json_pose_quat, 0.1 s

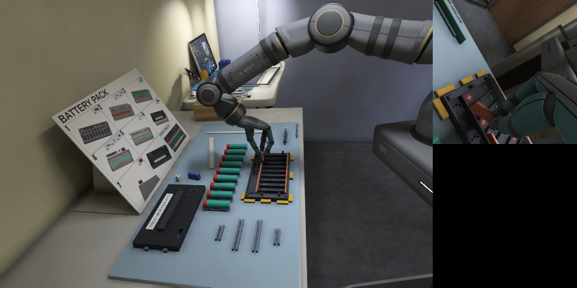R 436 -185 59, -6 14 -99, -100 5 7, 0, tips 12 32 105, 17 42 105, 4 45 105. Base. Camera 554 582 481, 0 -89 -45, -99 6 -12
{"arm": {"position": [0.436, -0.185, 0.059], "rotation": [0.025, -0.686, 0.723, 0.070], "gripper": 0.000, "thumb": [0.012, 0.032, 0.105], "index": [0.017, 0.042, 0.105], "middle": [0.004, 0.045, 0.105]}, "base": [0.000, 0.000, 0.000]}

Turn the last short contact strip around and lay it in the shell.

{"arm": {"position": [0.429, -0.197, 0.051], "rotation": [0.037, -0.601, 0.796, 0.070], "thumb": [0.015, 0.042, 0.102], "index": [0.017, 0.040, 0.104], "middle": [0.004, 0.043, 0.103]}}
